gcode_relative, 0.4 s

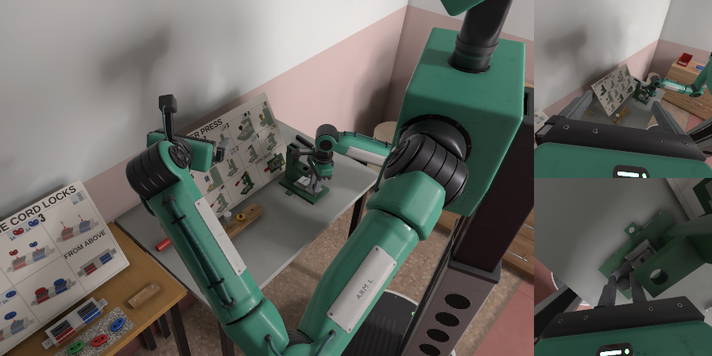R 391 -175 46, 8 7 -99, 66 -75 0, 24. L 500 330 570, 26 -88 -40, -97 -24 -10, 110. Base. Camera 96 883 1081, 30 -67 -68, -91 -42 1

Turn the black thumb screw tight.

T1 G91 G1 X0.8 Y-0.1 Z0.0 A-0.1 B0.1 C-0.7 S15.4
T2 G91 G1 X0.0 Y-0.4 Z0.1
